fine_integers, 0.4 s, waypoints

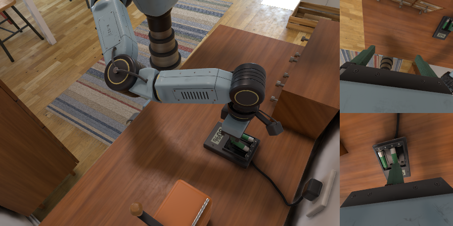R 531 -369 73, -1 1 -100, 1 -100 -1, 0. L 421 -32 340, 0 0 -100, 0 -100 0, 110. Camera 620 -714 640, -41 45 -79, 82 56 -11
53111,-36915,7267,-31364,-100,124,0,42061,-3174,33997,31410,23,-7,11000

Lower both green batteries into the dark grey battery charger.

53276,-36801,5867,-31350,-98,138,0,42063,-3172,33995,31411,24,-7,11000
